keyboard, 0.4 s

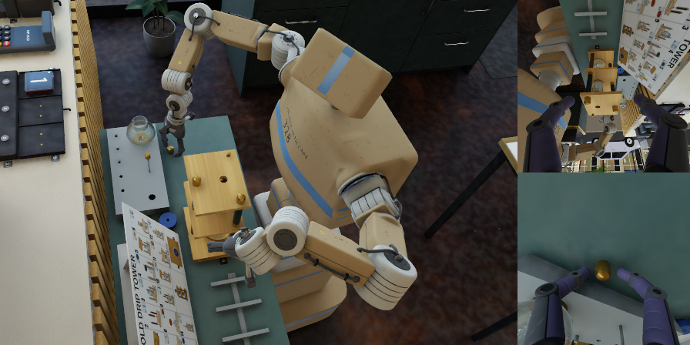R -128 1450 1030, -13 98 -12, 69 0 -72, 40, tips 0 -28 146, 0 28 146. L 79 1039 492, -13 86 49, -97 0 -25, 90, tips 0 54 146, 0 -53 147. Base. Camera 1436, 11 83 55, 99 -13 0

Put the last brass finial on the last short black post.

R> d1 w1 x9 thumb 0 4 0 index 0 -4 0
